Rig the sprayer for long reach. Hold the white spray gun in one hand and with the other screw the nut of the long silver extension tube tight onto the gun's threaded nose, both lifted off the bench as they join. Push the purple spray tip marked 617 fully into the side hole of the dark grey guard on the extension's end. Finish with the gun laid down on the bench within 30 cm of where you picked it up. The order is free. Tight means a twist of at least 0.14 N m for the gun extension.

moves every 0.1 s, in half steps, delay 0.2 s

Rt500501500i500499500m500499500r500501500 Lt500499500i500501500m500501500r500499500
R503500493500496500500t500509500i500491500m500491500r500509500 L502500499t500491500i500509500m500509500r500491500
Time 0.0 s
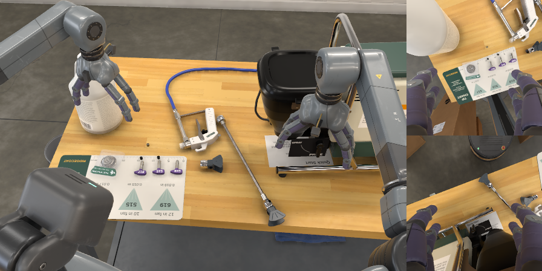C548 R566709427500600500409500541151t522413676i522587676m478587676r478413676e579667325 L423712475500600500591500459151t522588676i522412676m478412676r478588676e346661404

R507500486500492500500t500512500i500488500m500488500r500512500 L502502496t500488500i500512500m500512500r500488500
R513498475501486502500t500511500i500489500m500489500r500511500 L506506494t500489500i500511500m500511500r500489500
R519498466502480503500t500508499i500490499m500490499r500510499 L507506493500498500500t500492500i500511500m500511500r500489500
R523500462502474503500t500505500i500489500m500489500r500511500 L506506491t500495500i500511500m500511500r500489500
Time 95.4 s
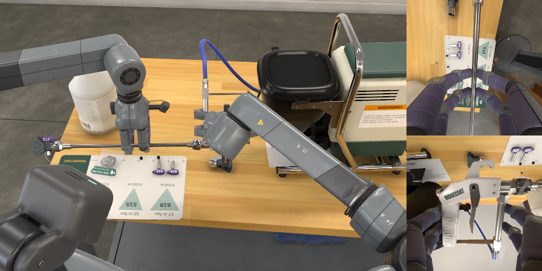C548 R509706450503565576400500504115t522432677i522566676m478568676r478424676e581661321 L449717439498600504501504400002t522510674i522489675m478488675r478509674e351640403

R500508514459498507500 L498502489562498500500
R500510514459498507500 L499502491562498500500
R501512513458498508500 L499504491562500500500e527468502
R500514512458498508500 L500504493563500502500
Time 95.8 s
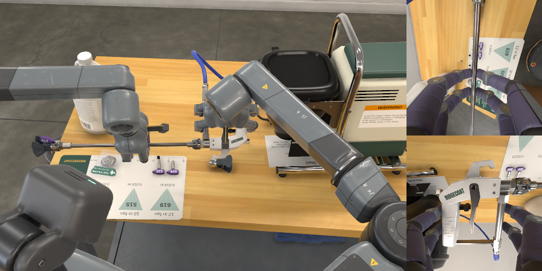C548 R509709453502585553400501503115t522432677i522566676m478568676r478423676e574659332 L449717439498587549502549413002t522510674i522489675m478488675r478509674e347636399

R501514509460498509500 L498506494563500502500
R502514506460498509500 L498506494560500501500
R502514506460498509500 L498506494558500501500
R500514504463498509500 L500508496555500500500
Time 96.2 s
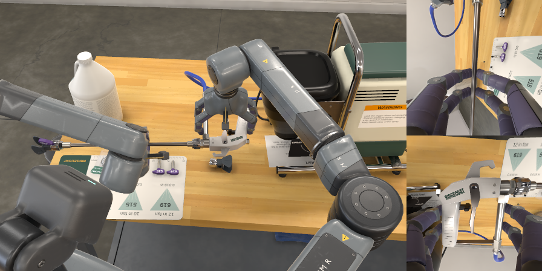C548 R509714455501597525400501503115t522432677i522566676m478568676r478423676e563659345 L449716438498555584501584445002t522510674i522489675m478488675r478509674e357629401

R499514503468498509500 L500508496552498500500
R501510502469498508500 L500508496548498500500
R500506500474498507500 L501506497539500501500e622510512
R499502498481498507500 L498506497529500500500e631480489
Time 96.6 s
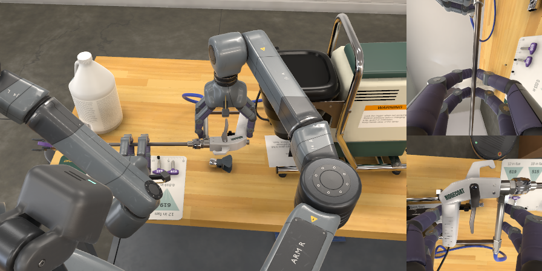C548 R509718455500600498400500501115t522432677i522566676m478568676r478423676e549660356 L449717438498517598501598483002t522510674i522489675m478488675r478509674e382629409

R500498496487500509500 L500502496522500500500e633466469
R501498494488500508500 L501500497517498501500t500476487i500538476m500538478r500465479e629468457
R501496497491498508500i501449493m501446494r501569494 L501498497512498500500t500490495i500517492m500517493r500484493e592478462
Lt500501500i500500501m500500501r500500501e545490478
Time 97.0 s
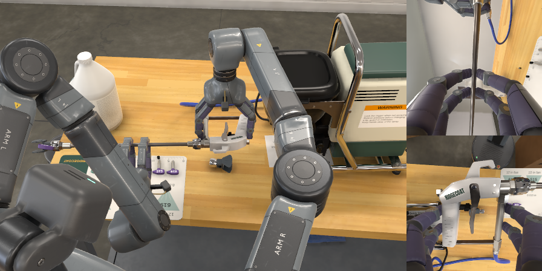C548 R509720455501599485400501501115t522432677i522566676m478568676r478423676e539661362 L449717438499497600501600503002t522510674i522489675m478488675r478509674e409626408

Lt500502500i500499500m500499500r500502500
R496494498498500508500 Lt500503500i500498500m500498500r500503500
R498492497501500509500 L502498499496502500500t500503500i500497499m500497499r500503499e502484489
R502490496503500508500 L509496499487504501500t500511500i500488499m500490499r500513500e502460473
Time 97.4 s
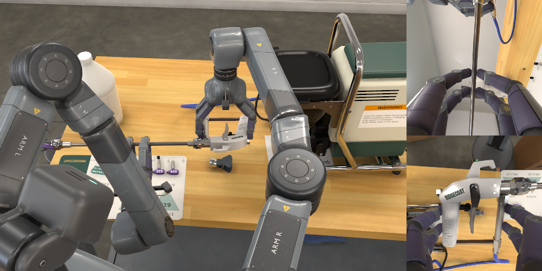C548 R509721455500599483400501501115t522432677i522566676m478568676r478423676e536661364 L449717438498493600502600507007t522513675i522486676m478485676r478511675e422623402

R502488496505500508500 L518494498479508501500t500516501i500483500m500484500r500518501e493444464
R501486497508500509500 L523494499476510499500i500486500m500487500e471442466
R498486497510500508500 L527496502471514500500
R496488498510500505500 L533498503468516499500m500498500e412452485
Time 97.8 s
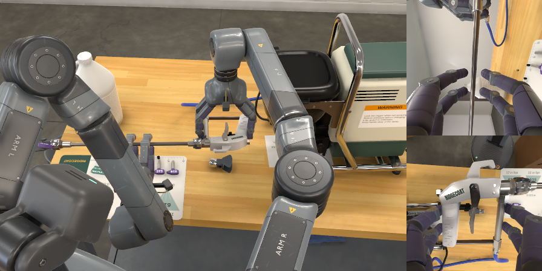C548 R509720455500599487400500501115t522432677i522566676m478568676r478423676e539661362 L452717439503504600501600496032t522526675i522474676m478474675r478524675e422616398

R499486498510502505500 L537496502466520496500e395460489
R499486498512502507500 L541496505463522495500t500501500e393462481
R500484496513502509500 L543496503462522493500
R501484494513502509500 L546496501461520492500
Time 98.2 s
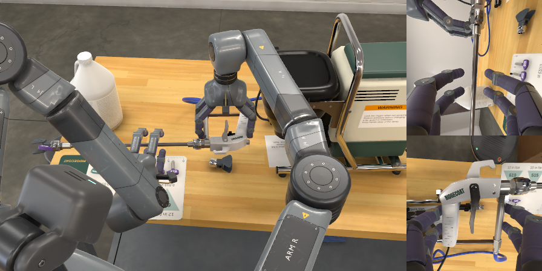C548 R509719455501600496400501501115t522432677i522566676m478568676r478423676e546660359 L460717439516528595501596472041t522530676i522470676m478470676r478530676e405606393

R502484496512500507500 L546498501463520491500e390506495
R500486496512500507500 L544500505462520489500e378538514
R496488498512502507500i501449493m501445494r501570494 L538502507464518488500e385556522
R496486498510502508500 L535502506465516487500t500498500i500502500m500502500r500498500e403564522
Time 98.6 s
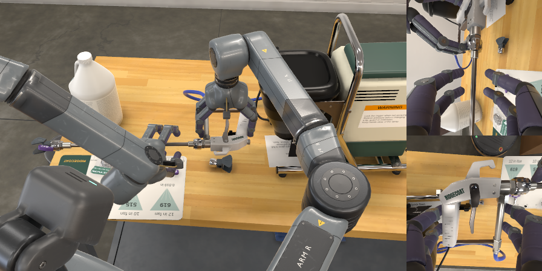C548 R509717455500600507400500501115t522432677i522566676m478568676r478423676e552659354 L471718439532551580500584446042t522531676i522470676m478470676r478530676e384602390

R500486496507502507500 L533500503468514487500t500495499i500507498m500507498r500492498e424560518
R503486493507502507500 L530500502472512490500t500499500i500501500m500501500r500499500e443554515
R503488493507500507500 L523502502476508492500t500494499i500509498m500509498r500491498e458550515
R501490494505500508500 L514502500480506494500t500484495i500522493m500522493r500478493e464546514
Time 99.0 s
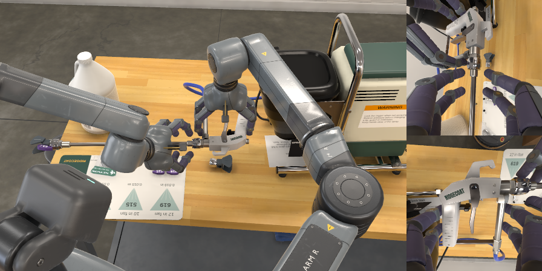C548 R508715455501599516400500502115t522432677i522566676m478568676r478423676e557659351 L480718440545565561500568427036t522528675i522473675m478473675r478527675e363614395

L506502501488504496500t500499500i500501500m500501500r500498500e478530510
Lt500505501i500494502m500493502r500507502
Lt500506502i500492503m500486505
Li500492502
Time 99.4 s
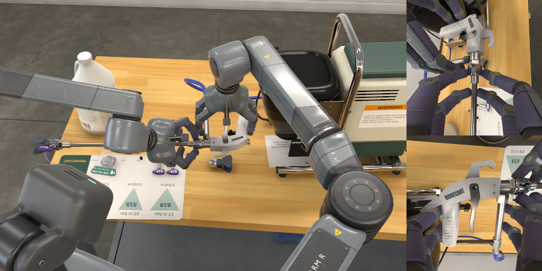C548 R509714455500598520400500502115t522432677i522566676m478568676r478423676e560659348 L483718440549570551500559419026t522524674i522478674m478484672r478516672e356623397

Lt500501501i500493502
R498494497499500506500
R498494497 L502494499498498504500t500499500e504500502
L504490500498498508500t500497500i500499501m500503500r500499501e510500505
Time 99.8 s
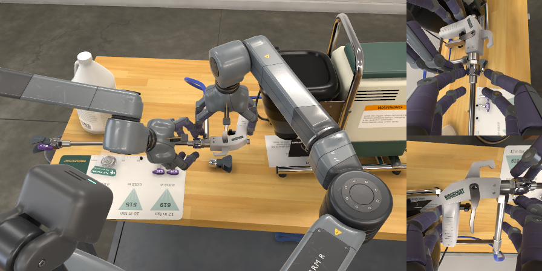C548 R509714455500598520400499502115t522432677i522566676m478568676r478423676e559659349 L483719440550570551500559419036t522528676i522474676m478473676r478527675e356624397

L504492500500500507500t500494500i500504501m500505500r500496501e509500503
Li500504500m500505500r500496500
Lt500494500i500505500m500505500r500494500
Lt500499500i500506500m500505500r500494500
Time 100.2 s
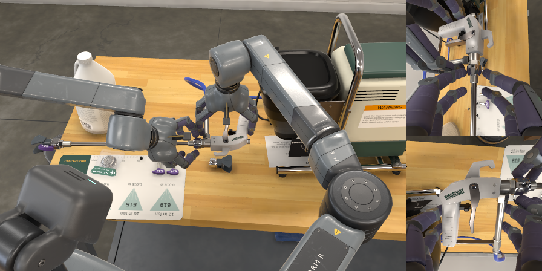C548 R509714455500598520400500502115t522432676i522566677m478568676r478423676e559659349 L483718440547572551498558419029t522524676i522476676m478476676r478525676e356624398

Li500501500m500505500
Lm500505500r500494500
Lm500505500r500494500
Lm500505500r500494500
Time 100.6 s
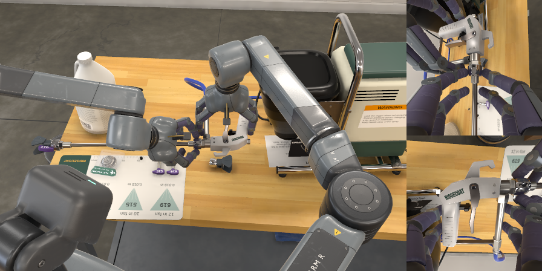C548 R509714455500598520400500502115t522432676i522566677m478568676r478423676e559659348 L483717440547572551498558419026t522524677i522478677m478481676r478519676e356624398

Lm500506500r500494500
Lm500506500r500494500
Lm500506500r500494500
Lm500506499r500494499
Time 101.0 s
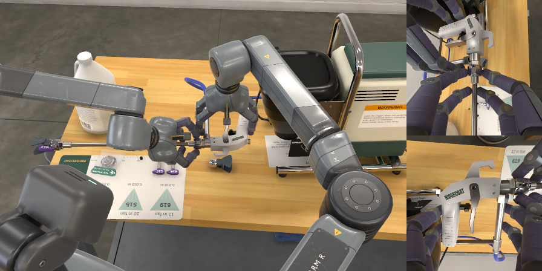C548 R509714455500598520400500502115t522432676i522566677m478568676r478423676e559659348 L483717440547572551498558419026t522524677i522478676m478487676r478512676e356624398

Lt500489496i500514495m500512494r500487494
Lt500477490i500531485m500528483r500472483
Lt500466483i500545474m500541471r500459471
L502500499501500502500i500545473m500540471r500459470
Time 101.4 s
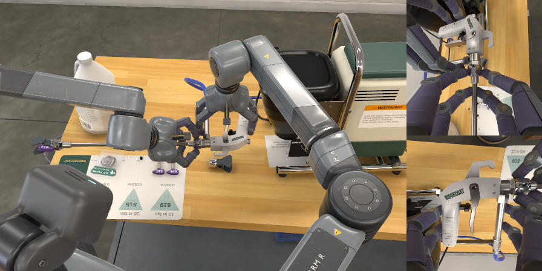C548 R509714455500598520400500502115t522432676i522566676m478568676r478423676e559659349 L483717440547572551498558419024t522523676i522479676m478493675r478507676e356624398

R496496498495500508500 L502500499507500500500i500545474m500540472r500460471e502508506
R496498498493500507500 L502500499514500500500r500460472e496520512
R497500499487500506500 L500500500521502503500e498526516
R496502500483500506500 L500500500527502502500e502528518
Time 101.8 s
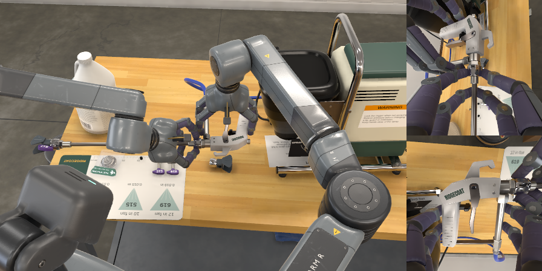C548 R509715455500598518400499502115t522432677i522566676m478568676r478423676e559659349 L483718440547570554498561421022t522521675i522480675m478494674r478506674e356625398

R496504500481500507500 L499500498531500499500e505532518
R497504499481500507500 L501500497533500500500e509532521
R499504498478500507500 L502498499536502501500
R499504498478500507500 L502498499539502501500
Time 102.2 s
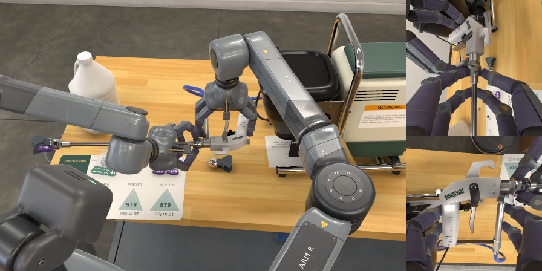C548 R509716455499600507400499501115t522432677i522566676m478568676r478423676e554659353 L483718440547559566497575434022t523520675i522479676m478494674r478506674e356631402

R499506498478498507500 L502498499538500499500
R499506498478498507500 L501498497536500501500t499472487i500547472
R498504497482500505500 L502496496529502500500e545494514
R498504497488500503500 L503496498522502500500e549470506
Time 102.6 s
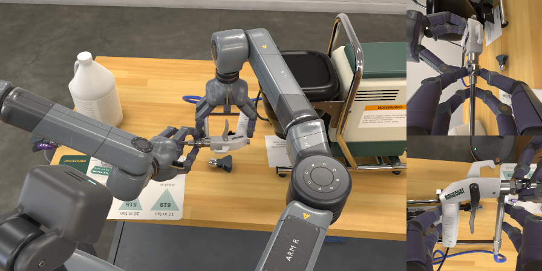C548 R509718455498600493400498501115t522432677i522566676m478568676r478423676e546660359 L483717440548540578496590456021t523517673i522477677m478494674r478506674e361635406

R500502496489500502500 L506496494519502500500t498476490i500550470e570444498
R500502496489500502500 L506496491516502499500e599418484
R500502496488500503500 L503494498517500501500i501551468e621406470
R498502497486500504500 L501492502520500501500e630416462
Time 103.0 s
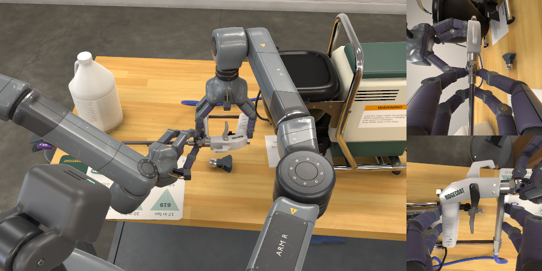C548 R509720455498599486400498500115t522432677i522566676m478568676r478423676e540661362 L483717440548530582496595468021t523516673i522476678m478494674r478506674e371629407

R498504497488502503500 L499494503522502500500e623440461
L497494499516500502500e579470475
R498498497494502502500 L499494498
L499494498504500500500
